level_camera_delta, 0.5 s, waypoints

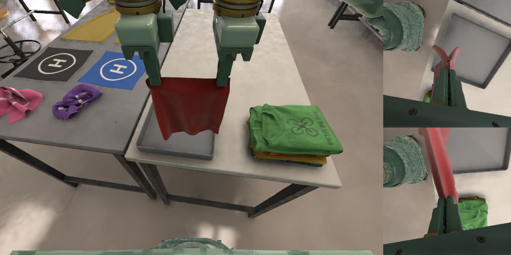R 62 213 277, -1 100 0, -1 0 100, 2. L -73 210 276, 0 100 1, -1 -1 100, 2. Base. Head 0 54. Camera 515, 0 81 59, 100 0 0

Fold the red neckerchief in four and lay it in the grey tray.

R500500500500500500499 L500500500500500500499 B532544451
